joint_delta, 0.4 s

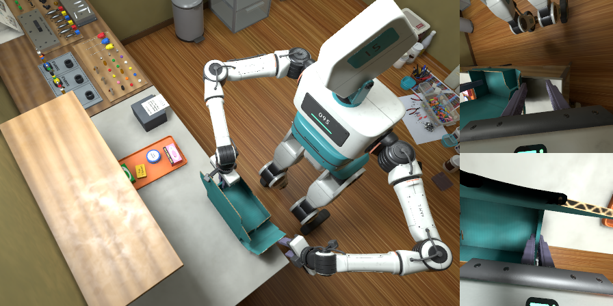R joints 91 28 -104 94 -90 76 -113, 472 -113 838, 0 0 -100, -2 -100 0, 8. L joints 84 64 -94 102 -72 66 -146, 447 230 869, 0 -45 -89, -5 89 -45, 51. Torso joints 342. Base. Camera 807 281 2120, -31 -34 -89, -80 60 4

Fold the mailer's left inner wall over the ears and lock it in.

R501500500502500500493492 L593359450500394587661501 T499
